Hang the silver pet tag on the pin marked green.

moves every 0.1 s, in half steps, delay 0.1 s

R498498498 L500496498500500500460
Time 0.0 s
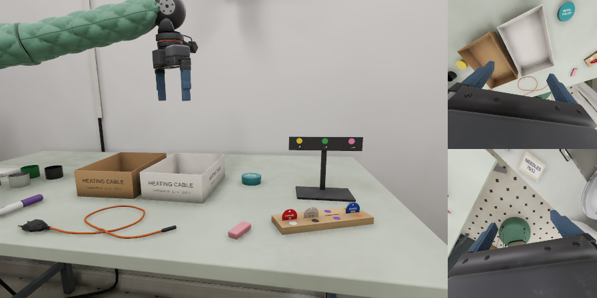C512 R565507287500600500566500425110e563477163 L466506435500600500566500425110e344474410

L508498492502498500460
L521504479502494500460
L538508464504490498460
L555512453506484498468
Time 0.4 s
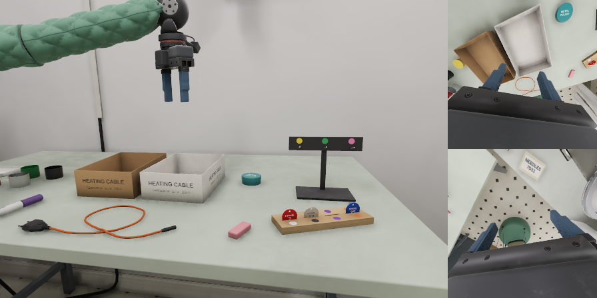C512 R565507287500600500566500425110e563477163 L471507432500600501569501427046e348476409

L569518442508476498500
L574520435510470497500
L576522433512468495500
L572522438512466495500
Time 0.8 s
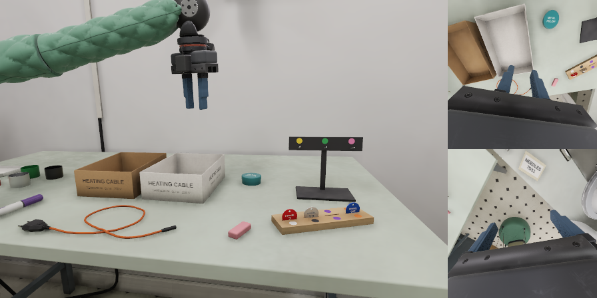C512 R565507287500600500566500425110e563477163 L487512419501600509583504444034e363485406

L569524442512466495500
L565524444512466495500
L565524444514466495500e579532473
L563524446514466495500e580528471
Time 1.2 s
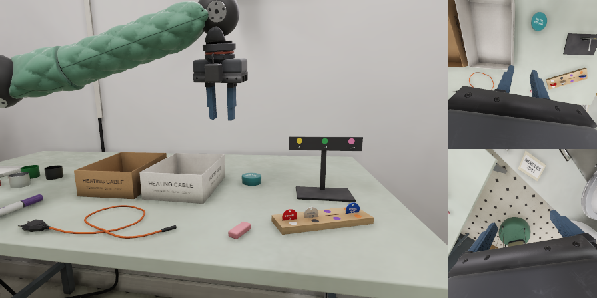C512 R565507287500600500566500425110e563477163 L502518406501598518594505468034e378492401

R498496500 L563528446512466495500
L563530446512466495500
L565534442512466495500
L567536440512466493500
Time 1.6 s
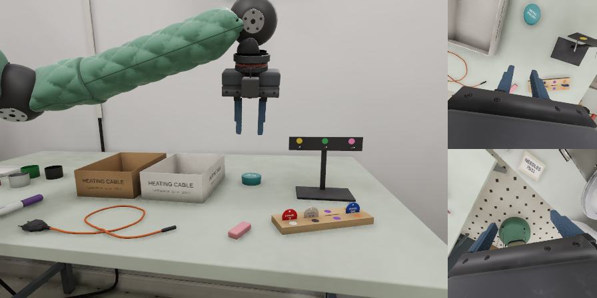C512 R565507287500600500566500425110e563477163 L516525395498596527600504494034e395500392

L569544440512468495500e589528445
L569550440510472495500e587524445
L561550446508478496500e575522445
L551554453506488498500e563520450
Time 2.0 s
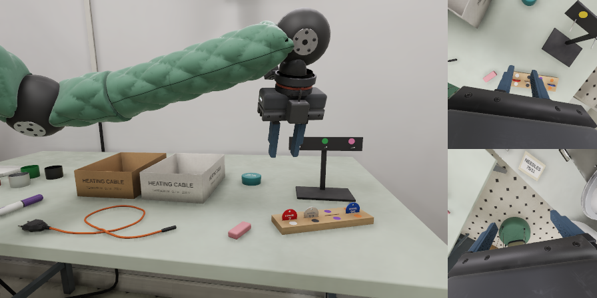C512 R565507287500600500566500425110e563477163 L530535383495594532599501514034e408504384

L540550464e550514459
L528550470500498498500e536514466
L519542481
L510534491
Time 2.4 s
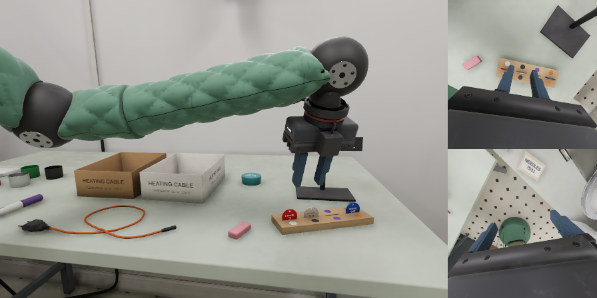C512 R565507287500600500566500425110e563477163 L539547375494594534598500518034e418509374

L504524496
L500514498
L498506500
hold
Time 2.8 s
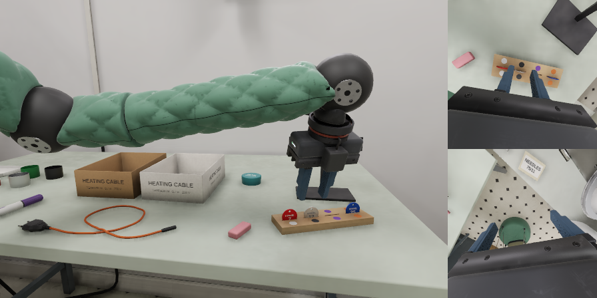C512 R565507287500600500566500425110e563477163 L540551375494594534598500518034e418511372

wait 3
L496496500
L494494500
hold
hold
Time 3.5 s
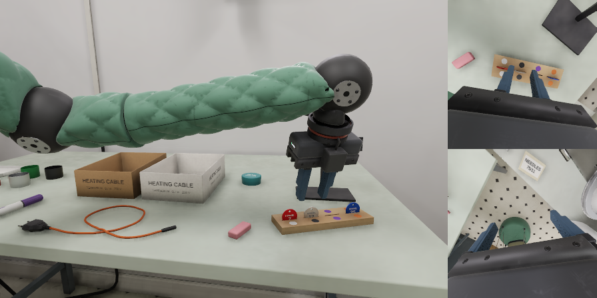C512 R565507287500600500566500425110e563477164 L540551375494594534598500518034e418511373

hold
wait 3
L498508500
L498520500
L496526500
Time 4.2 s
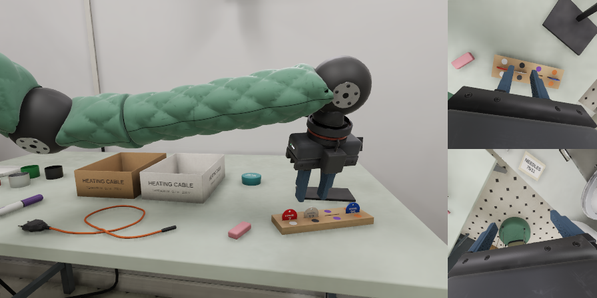C512 R565507287500600500566500425110e563477163 L540554375494594534598500518034e417511372

L498524500
L498520500
L498516500
L498512500
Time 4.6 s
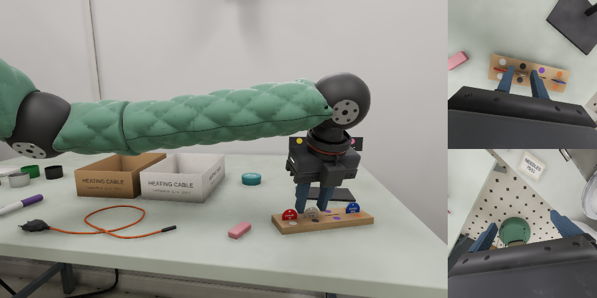C512 R565507287500600500566500425110e563477163 L540559375494594533598500518034e417513371

L498506500
L498500500
hold
L496496500500500500497
hold
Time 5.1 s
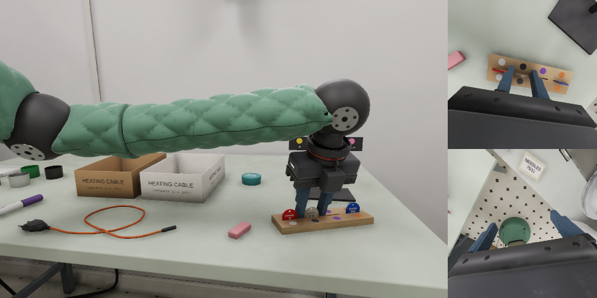C512 R565507287500600500566500425110e563477163 L540560375494594534598500518034e417513370

hold
L498498500500500500497
hold
L498496498500500500497
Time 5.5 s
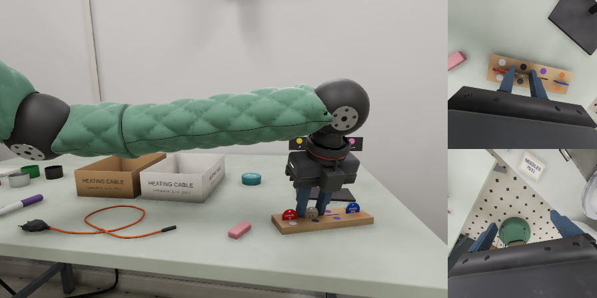C512 R565507287500600500566500425110e563477163 L540560375494594534598500518030e417513370

hold
L498496500500500500497
L498498500500500500497
L498498500500500500497
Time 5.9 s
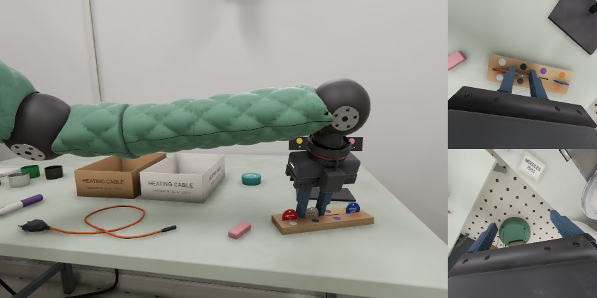C512 R565507287500600500566500425110e563477163 L540560375494594534598500518029e417513370

L498498500500500500497
hold
L498496500500500498497
hold
hold
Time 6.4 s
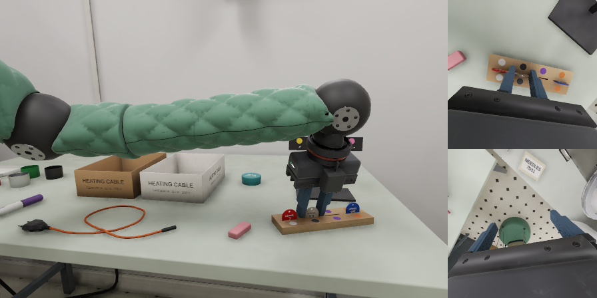C512 R565507287500600500566500425110e563477164 L540560375494594534598500518029e417513370

hold
hold
L496490500e512490503
L496480500
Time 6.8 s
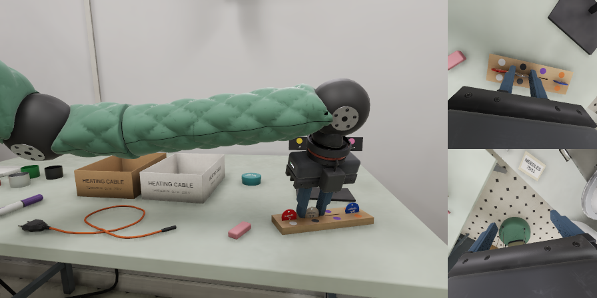C512 R565507287500600500566500425110e563477163 L540560375494594533598500518029e417513370

L498464502500502500500
L502454502
L509442511494508500500
L517434519488516501500
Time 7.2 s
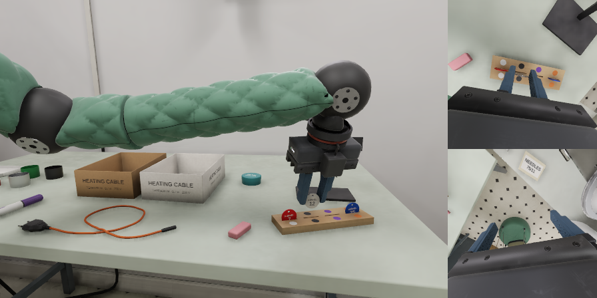C512 R565507287500600500566500425110e563477163 L541551376495595532599500515029e418510373

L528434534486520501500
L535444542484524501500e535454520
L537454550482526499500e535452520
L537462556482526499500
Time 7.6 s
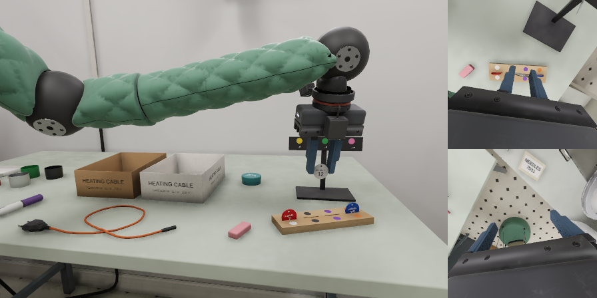C512 R565507287500600500566500425110e563477163 L548539385499598521600502497029e423501378

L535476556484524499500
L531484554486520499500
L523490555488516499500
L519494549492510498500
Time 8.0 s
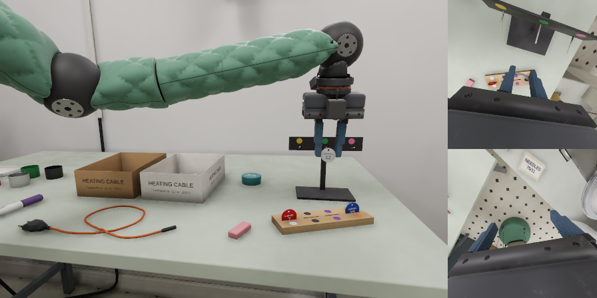C512 R565507287500600500566500425110e563477163 L556535397502599510598500482026e428494380

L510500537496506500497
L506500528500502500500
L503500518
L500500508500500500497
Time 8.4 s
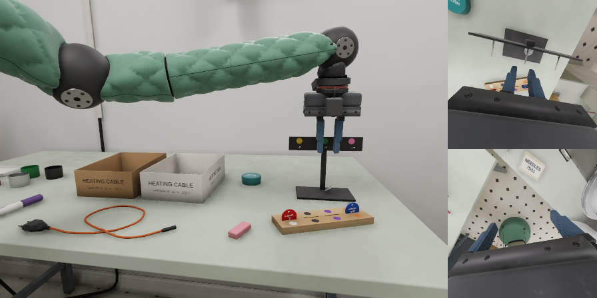C512 R565507287500600500566500425110e563477163 L558536403501600508598500480023e431491381

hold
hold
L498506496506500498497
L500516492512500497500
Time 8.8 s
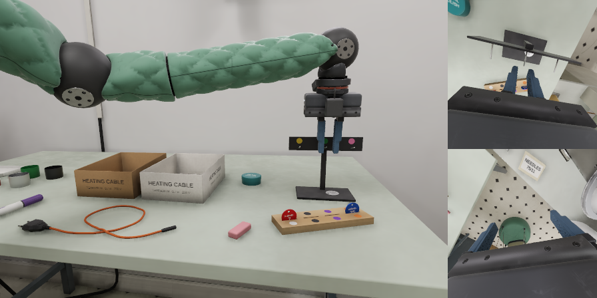C512 R565507287500600500566500425110e563477163 L558537404502599510598500479017e431491380

L500524492520500495497
L502526492526500494500
L504528496530500492500
L506526498534500492500
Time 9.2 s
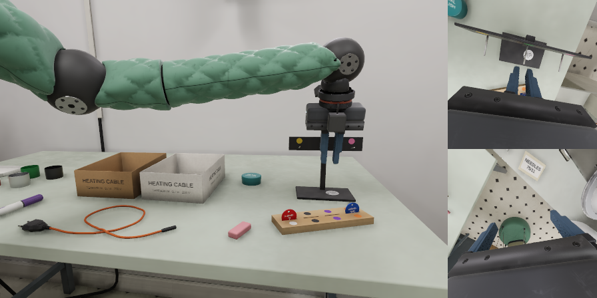C512 R565507287500600500566500425110e563477163 L559543402506596527598500479014e429495379

L504528500536500492500
L506528504536500492500
L507532510536500492497
L509530513534500492500
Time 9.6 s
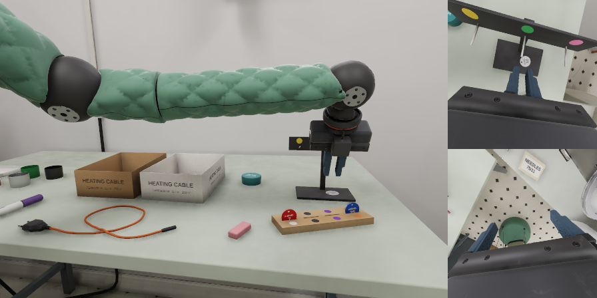C512 R565507287500600500566500425110e563477163 L561549403510587549598500480014e428497378

L509532519526502494500e521502483
L509532523516502495500e525498484
L508526526508500498500
L505520524
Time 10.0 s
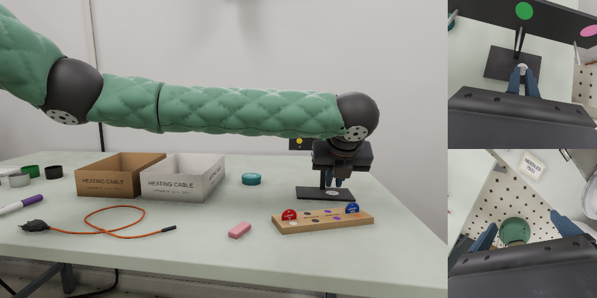C512 R565507287500600500566500425110e563477163 L563558408513577563598500479011e430498376

L503514520
L501510514
L498504508
L498502504
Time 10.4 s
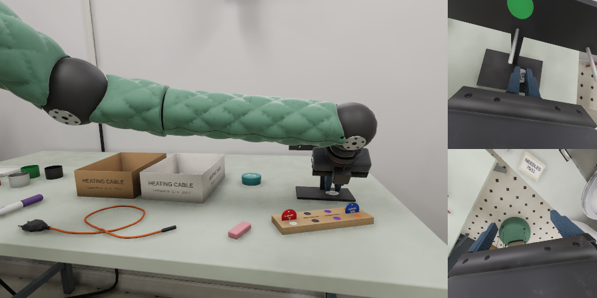C512 R565507287500600500566500425110e563477163 L564561411513577563598500479011e431498375

hold
L498498500
hold
hold
L498498500
L498500500
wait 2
L496500498
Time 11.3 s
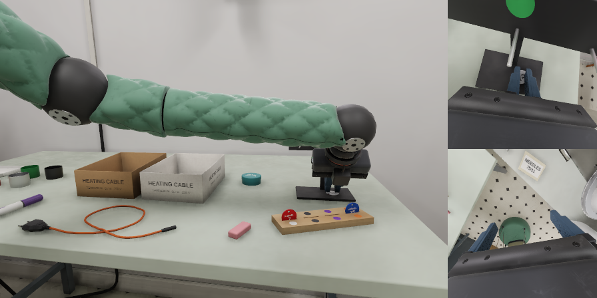C512 R565507287500600500566500425110e563477163 L564561412513577563598500479011e431498374

L496502494
L493500488
L491500483
L489500481
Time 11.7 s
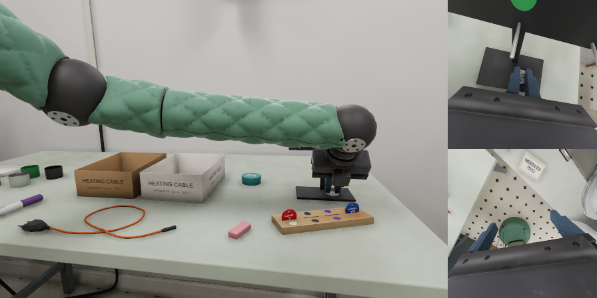C512 R565507287500600500566500425110e563477163 L564561410513577563598500479011e431499374

L489500477500500500500
L489500479
L489500483
L491500483
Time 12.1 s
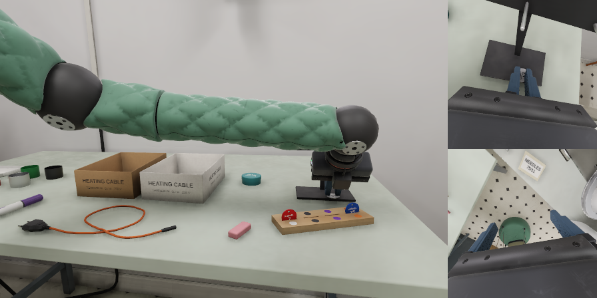C512 R565507287500600500566500425110e563477163 L562561406513576563598500479011e429501374

L491500487
L491502489
L493502488
L493502488
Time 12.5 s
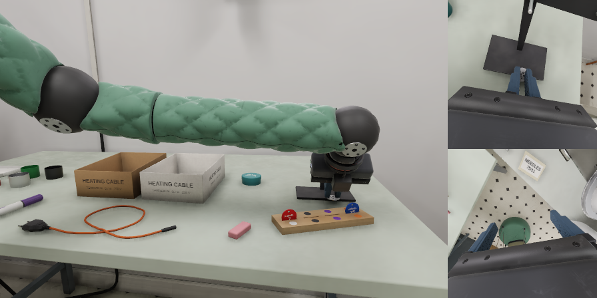C512 R565507287500600500566500425110e563477163 L561562402513576563598500479011e428502374

L493498490
L494496492
L493496490
L493500490
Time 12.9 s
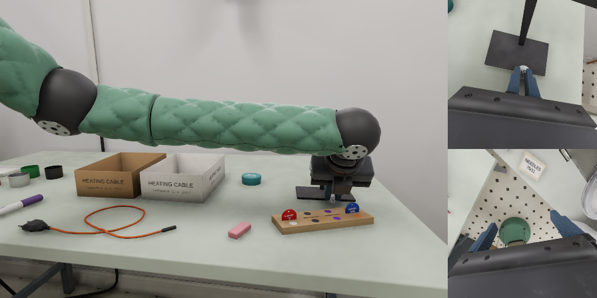C512 R565507287500600500566500425110e563477163 L560562400513577563598500479011e427503374

L496502492
L496504494
L496504492
L494504492
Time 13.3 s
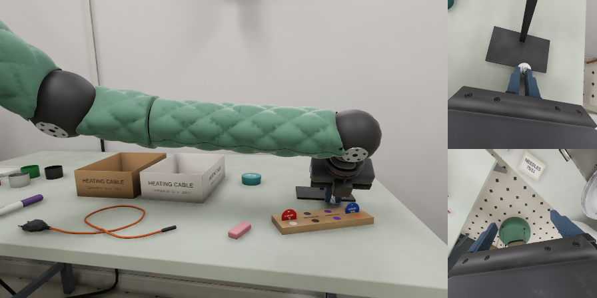C512 R565507287500600500566500425110e563477163 L560563399513576563598500479011e427504373

L493500490
L491498489
L493498486
L493500486
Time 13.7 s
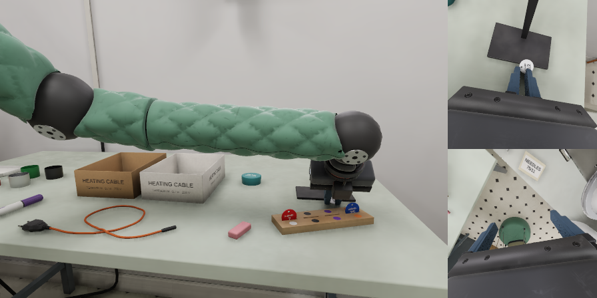C512 R565507287500600500566500425110e563477164 L559563396513576563598500479011e426505373

L493500486
L493500488
hold
hold
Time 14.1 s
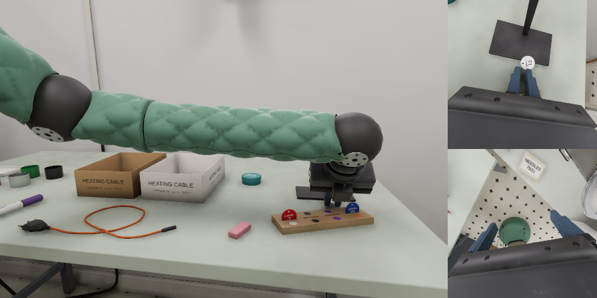C512 R565507287500600500566500425110e563477163 L558563395514576564598500479011e425505373

L498500498
hold
L498494500500500500527
L500490502498500500500
L504486508
L507484516
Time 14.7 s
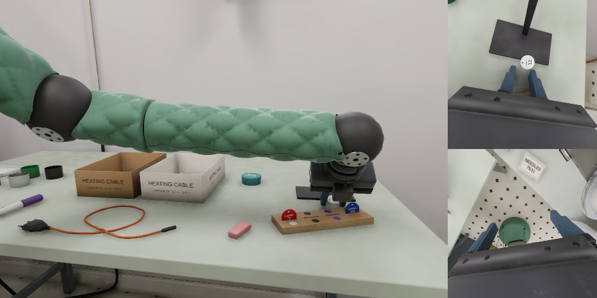C512 R565507287500600500566500425110e563477163 L558563395513576563598500479038e425505373

L507486518
L507490520
L507496516
L503500512
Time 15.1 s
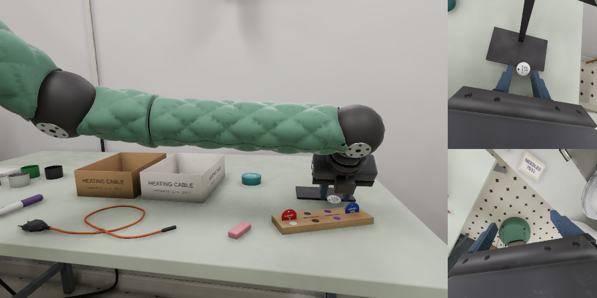C512 R565507287500600500566500425110e563477164 L561561399513577563598500479038e428503373

L500500506
hold
L498498500
hold
hold
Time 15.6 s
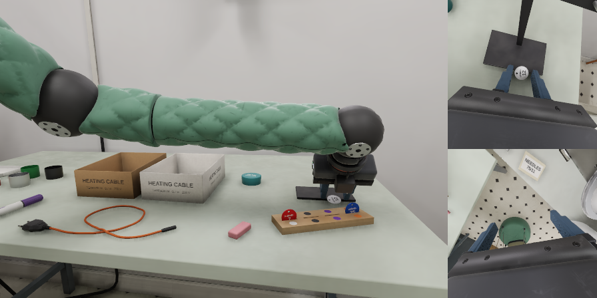C512 R565507287500600500566500425110e563477163 L561561400513577563598500479038e428503373

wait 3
L498500502
L498504504
L498504504
L498502504
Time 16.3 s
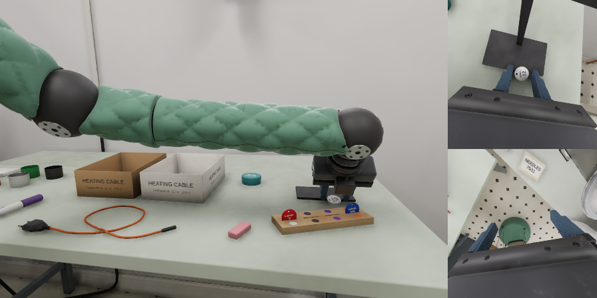C512 R565507287500600500566500425110e563477163 L561562401513577563598500479038e428503372

L498500502
hold
L498498500500500500497
hold
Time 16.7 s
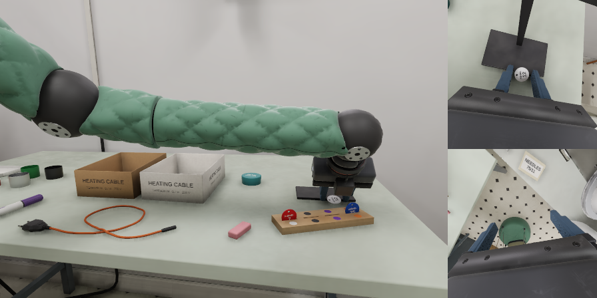C512 R565507287500600500566500425110e563477163 L562563401513577563598500479038e428503372

hold
L498498500500500498497
hold
L498498500500500500497
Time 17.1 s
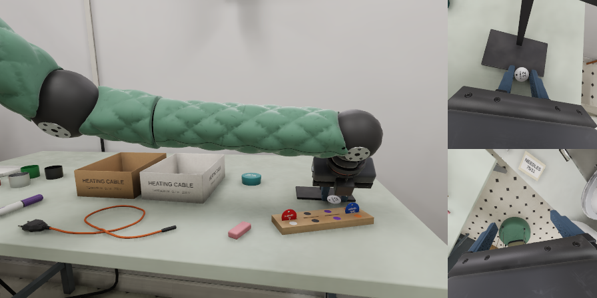C512 R565507287500600500566500425110e563477163 L562563401513576563598500479032e428504372

hold
L498498500500500500497
hold
L498498500500500500497
L498498500500500500497
L498498500500502498497
L498498500500502498497
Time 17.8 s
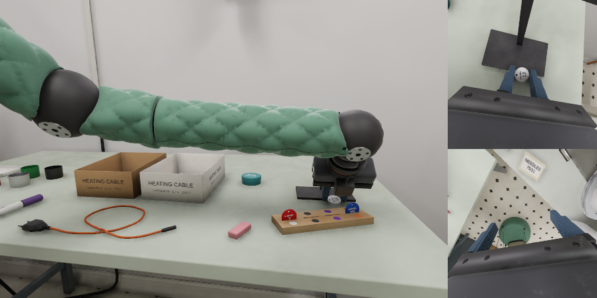C512 R565507287500600500566500425110e563477164 L562563401513576563598500479030e428504372

L498498502500500500500
hold
L498496500500500500497
L498490500
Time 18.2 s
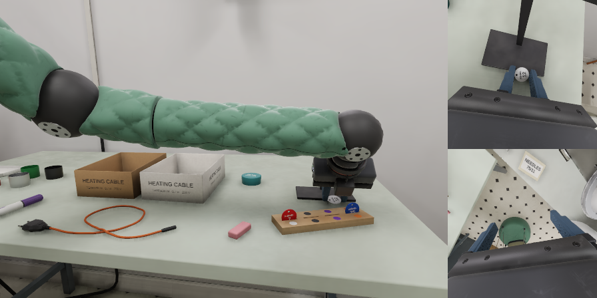C512 R565507287500600500566500425110e563477163 L562563401513576563598500479030e428504372

L496484498
L496476494500502502500
L496472494504506504500e514486503
L496472496509512510497
